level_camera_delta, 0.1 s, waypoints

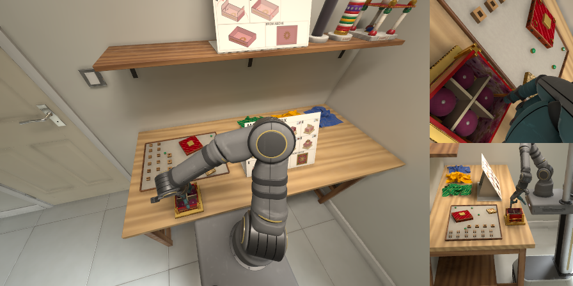R -107 608 237, 26 92 -29, -3 31 95, 61, tips 13 -11 103, 13 89 104, 6 36 62. Base. Camera 715, 0 75 67, 100 0 0

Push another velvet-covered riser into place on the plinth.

R501502499500497499501t500500500i500499500m500500499 B500500500
